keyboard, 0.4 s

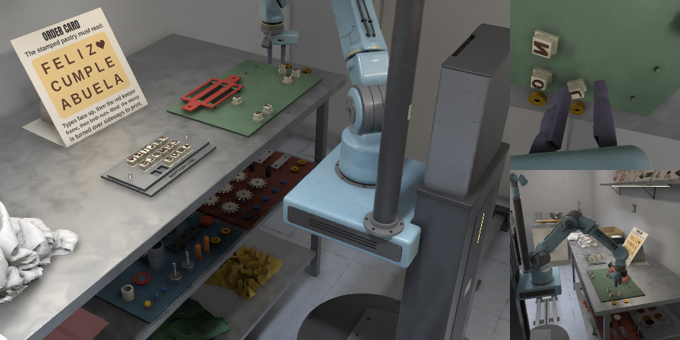R 42 821 1885, -1 100 -2, -100 -1 -1, 27. Base. Camera 1739, -1 55 84, 100 1 0

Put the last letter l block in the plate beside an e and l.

> d15 f5 w27 q2
